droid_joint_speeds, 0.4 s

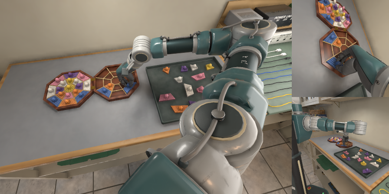R joints 69 83 -84 120 70 -52 25, 441 -283 837, -17 -1 -99, 94 30 -16, 7, tips 15 33 124, 24 58 126, 6 54 125, -10 43 56, -22 42 51. Torso joints 636. Base. Head -46 57. Camera 100 -55 1343, 37 -39 -84, -72 -69 0

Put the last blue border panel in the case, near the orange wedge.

[-0.19, 0.25, -0.09, 0.22, -0.62, 0.59, 0.36, 1.00, 0.000, 0.000, 0.000, 0.000, 0.000, 0.000, 0.000, 0.000, 0.000, 0.000, 0.000, 0.000, 0.000, 0.000, 0.000, 0.000, 0.000, 0.000, 0.000, 0.00, 0.00]
